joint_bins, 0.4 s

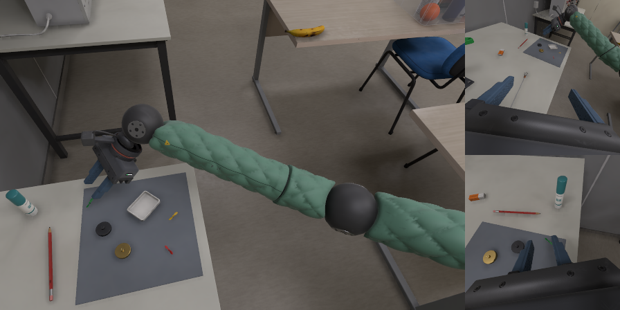R joints 65 5 -22 45 -124 73 -54, 1146 -65 80, 39 61 -69, 89 -45 10, 36. L joints 44 74 -42 143 47 -50 -140, 628 237 199, 75 -46 -47, -54 -84 -4, 110. Torso joints 569. Camera 725 120 696, 22 -56 -80, -90 -44 6

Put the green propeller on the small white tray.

142 118 127 86 132 111 108 83 128 128 128 128 128 128 128 255 128
